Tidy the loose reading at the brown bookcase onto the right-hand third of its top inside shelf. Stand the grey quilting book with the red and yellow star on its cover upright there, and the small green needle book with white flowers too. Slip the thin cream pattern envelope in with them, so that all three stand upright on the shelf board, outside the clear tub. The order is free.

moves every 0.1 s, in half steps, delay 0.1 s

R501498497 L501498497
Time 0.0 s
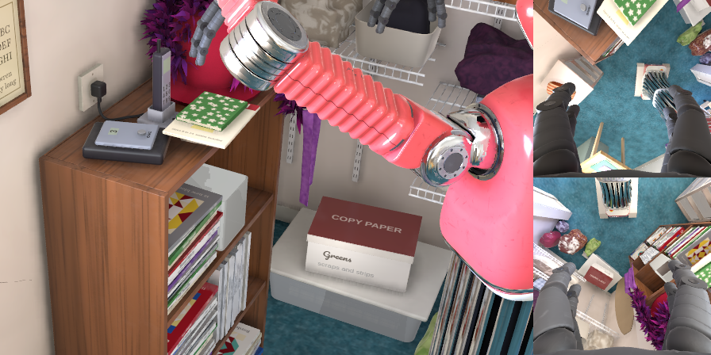C532 R583654665500600500407500463126t518426647i518574647m482574647r482426647e663609655 L495651605500600500593500537126t518574647i518426647m482426647r482574647e506614527

L500502504500492500500
L497510514500478500500
L493518526500462500500
L490526536500448500500
L488530541500440500500
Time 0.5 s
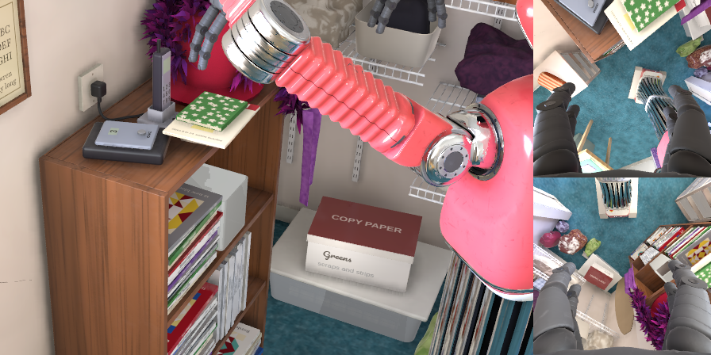C532 R583654665500600500407500463126t518426647i518574647m482574647r482426647e663609655 L494654609500600499583500556126t518574647i518426647m482426647r482574647e506613529

L487532544500436500500
L486534546503432501500
L488534547503434501500
L487532546500434500500
L487534546500432500500
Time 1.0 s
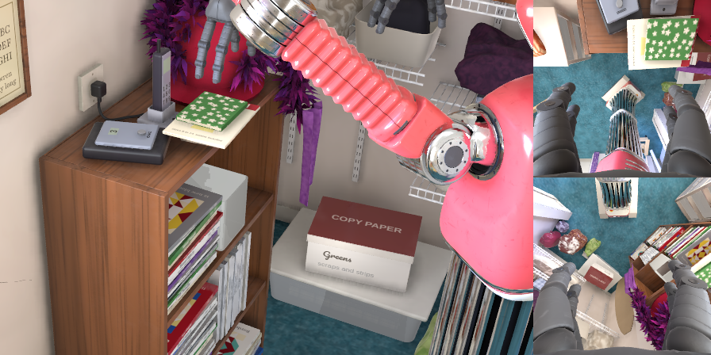C532 R583654665500600500407500463126t518426647i518574647m482574647r482426647e663609655 L490664622500600499536500593126t518574647i518426647m482426647r482574647e509607540

L487532546503434501500
L487532546503434501500e499506548
L487532544501434502500e493516548
L486536546500432500500e489522549
R500496500 L486534548502432499500e491524549
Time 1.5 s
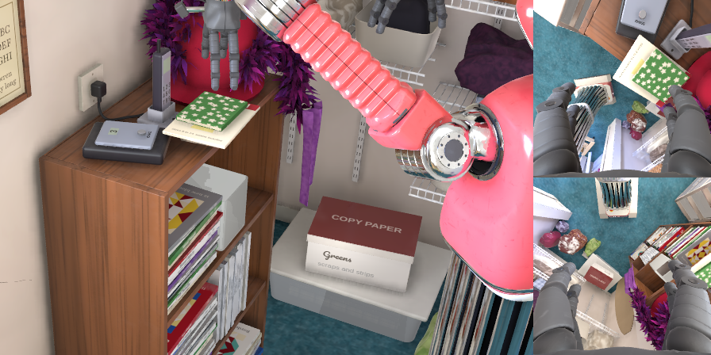C532 R583654665500600500407500463126t518426647i518574647m482574647r482426647e663610655 L486674635500600499474501597126t518574647i518426647m482426647r482574647e510607555

L487532546503434501500e489528545
L489532545501434502500e489534545
L487534544500432500500e493530550
L488532541502436499500e496528546
L491526538503446501500e497526537
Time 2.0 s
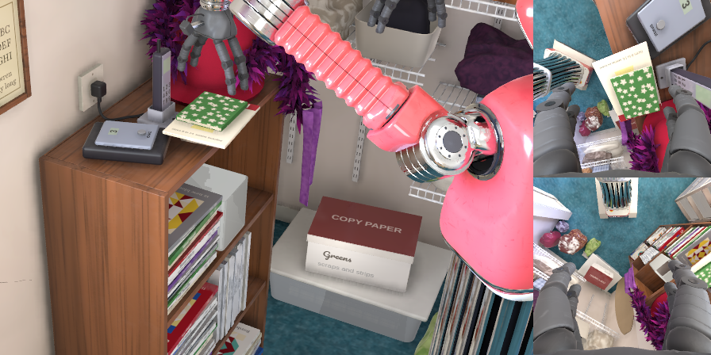C532 R583654665500600500407500463126t518426647i518574647m482574647r482426647e663609655 L483684647500600499422501563126t518574647i518426647m482426647r482574647e507615569

L493520526501460502500e499520530
L494512517500472500500
L497504510502484499500
hold
R501498497
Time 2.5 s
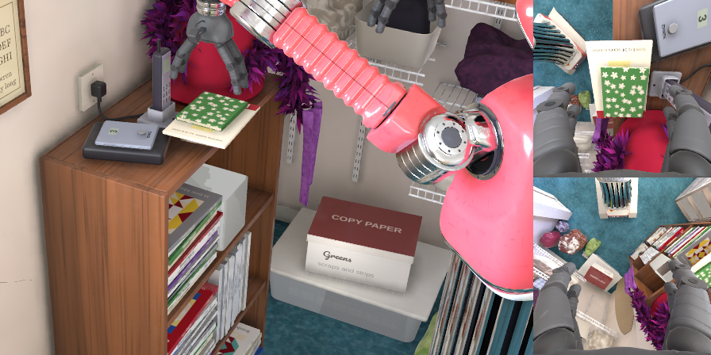C532 R583654666500600500407500463126t518426647i518574647m482574647r482426647e663609655 L481688654501600500408500538126t518574647i518426647m482426647r482574647e508619576

hold
hold
hold
hold
L500496496
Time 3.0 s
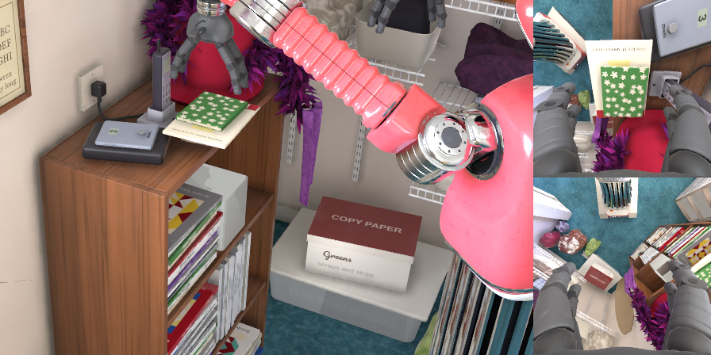C532 R583654666500600500407500463126t518426647i518574647m482574647r482426647e663609655 L481688654500600500408500538126t518574647i518426647m482426647r482574647e508619576

L500494496
hold
hold
L503500501
L505514509
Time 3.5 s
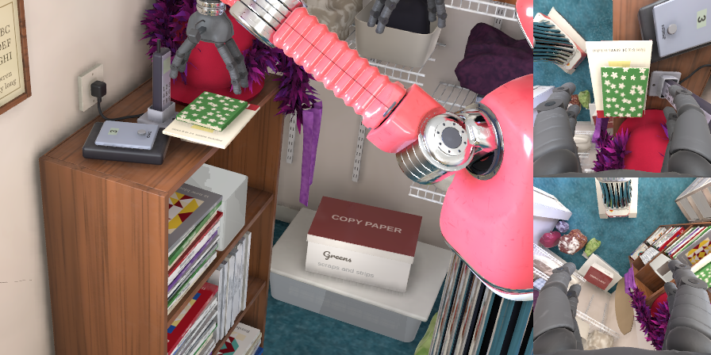C532 R583654665500600500407500463126t518426647i518574647m482574647r482426647e663609655 L481688653500600500408500538126t518574647i518426647m482426647r482574647e507619576

L507530519
L508544527
L508550531
L509552529
L509546522501502502500
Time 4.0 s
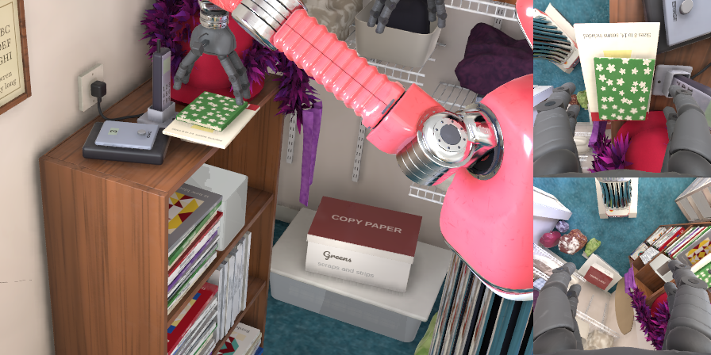C532 R583654666500600500407500463126t518426647i518574647m482574647r482426647e663609655 L483699660500600500408500538126t518574647i518426647m482426647r482574647e508623582

L506538510
L503532501
L499528498
L499522498
L502512499
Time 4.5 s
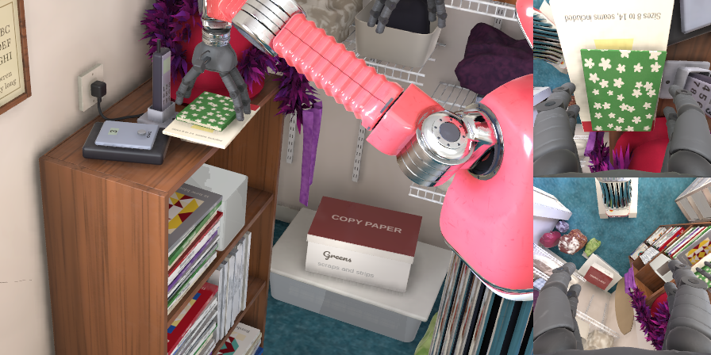C532 R583654665500600500407500463126t518426647i518574647m482574647r482426647e663609655 L484709662500600500408500539126t518574647i518426647m482426647r482574647e508627587

hold
L501496497
hold
Lt500498500i500502500m500502500r500498500
Lt500495500i500505500m500505500r500495500
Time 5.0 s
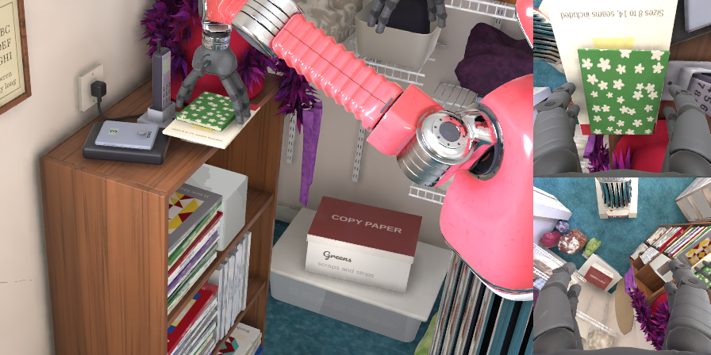C532 R583654665500600500407500463126t518426647i518574647m482574647r482426647e663609655 L484710662500600500408500539126t518574647i518426647m482426647r482574647e508628587

Lt500492500i500508500m500508500r500492500
Lt500490500i500510500m500510500r500490500
Lt500491500
Lt500499501i500505501m500505501r500495501
Lt500496501i500510502m500510502r500490502
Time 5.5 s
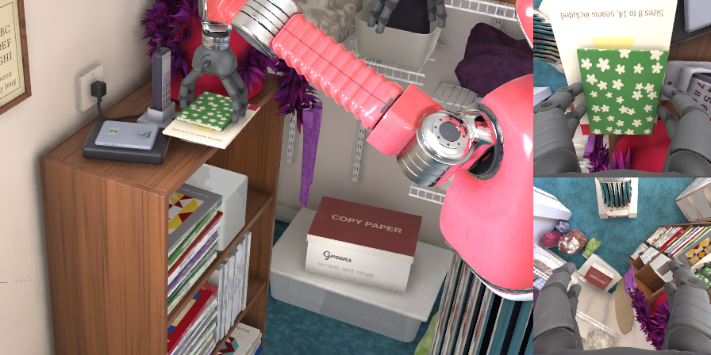C532 R583654665500600500407500463126t518426647i518574647m482574647r482426647e663609655 L484710662500600500408500539108t518562647i518438647m482438647r482562647e508628587

Lt500493502i500514503m500514503r500486503
L500496496r500487502
L501494487i500512502m500512502r500487502
L503490473500498500500
L504490460500496500500i500511501m500511501
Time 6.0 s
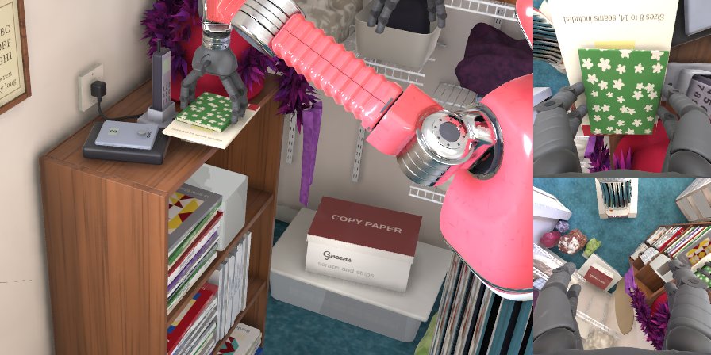C532 R583654666500600500407500463126t518426647i518574647m482574647r482426647e663609655 L484709661500600500408500539106t518562648i518440648m482440648r482561648e508627586

L506492453500496500500
L507496452500496500500e484488453
L506498455499496498500e484494453
L505502464
L503506475500498500500
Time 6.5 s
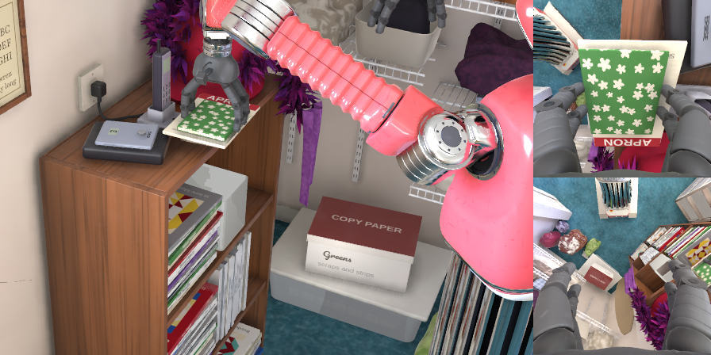C532 R583654665500600500407500463126t518426647i518574647m482574647r482426647e663610655 L485709649500600500407500536106t518562648i518440648m482440648r482561648e504623574

L502502489
hold
hold
Lt500495500i500508501m500508501r500490501
Lt500498501i500503501m500503501r500497501
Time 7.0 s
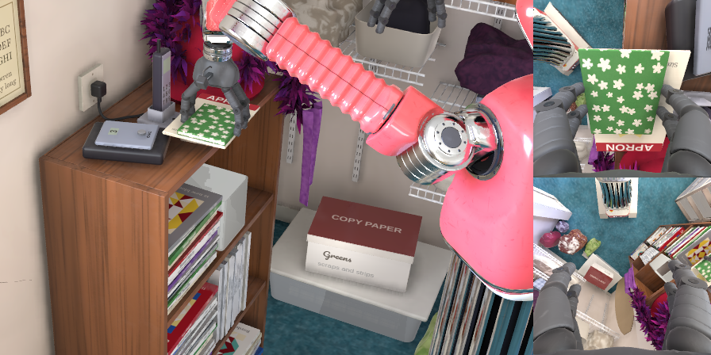C532 R583654665500600500407500463126t518426647i518574647m482574647r482426647e663610655 L485710647500600500406500535106t518562648i518440648m482440648r482561648e503623571

Lt500501500i500499500m500499500r500501500
L501498497
Lt500501500r500501500
Lt500501500i500499500m500499500
Lt500503500i500497500m500497500r500503500
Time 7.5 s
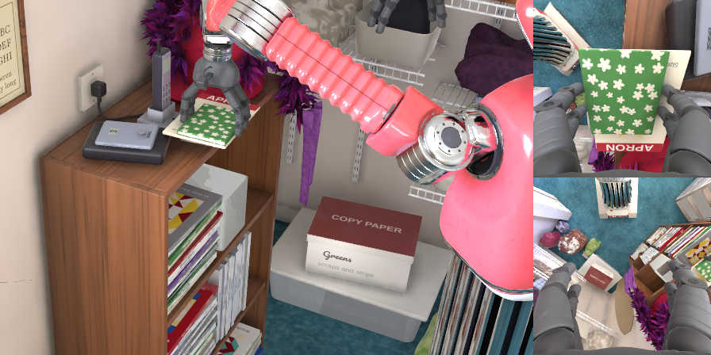C532 R583654665500600500407500463126t518426647i518574647m482574647r482426647e663610655 L485710647500600500406500535109t518564648i518438648m482438648r482564647e503623571

Lt500506500i500494500m500494500r500506500
Li500494500m500494500
Lt500503499i500496499m500496499
L502494499i500498499m500498499
L501472497r500500499
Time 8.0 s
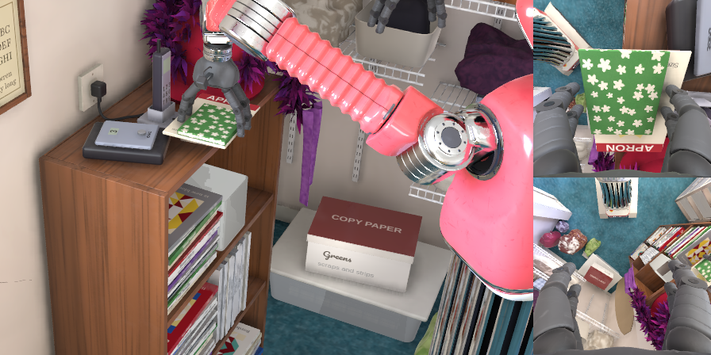C532 R583654665500600500407500463126t518426647i518574647m482574647r482426647e663610655 L485710647500600500406500535122t518570647i518432647m482432647r482570647e503623571

L503448497503498497500
L514442491514488486500i500499500m500499500
L527448481523478472500
L536462477534470459500
L543476477538466453500
